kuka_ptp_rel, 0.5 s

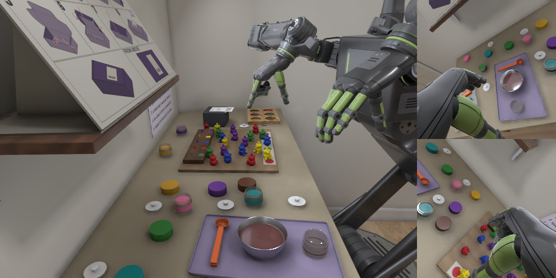R joints 105 13 -84 110 70 -98 95, 425 40 237, 0 0 -100, 100 0 0, 71, tips 15 -12 123, 16 105 124, 6 43 76, -10 40 69, -21 37 65. L joints 37 86 -4 118 84 -88 28, 397 400 272, 0 0 -100, -100 0 0, 96, tips 15 12 123, 21 -106 124, 4 -106 125, -13 -107 122, -28 -104 102. Torso joints 349. Base. Camera 714 834 458, -12 -92 -37, -99 15 -6

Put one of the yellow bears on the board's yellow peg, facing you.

R: PTP_REL {A1 -0.03, A2 0.04, A3 -0.24, A4 0.45, A5 0.15, A6 -1.17, A7 2.05}
R: GRIP(50.5)
R: SET_thumb({thumb_x 0.2, thumb_y 15.1, thumb_z 1.5})
R: SET_index({index_x -0.8, index_y -16.3, index_z 0.9})
R: SET_little({little_x -0.4, little_y 1.0, little_z -1.1})
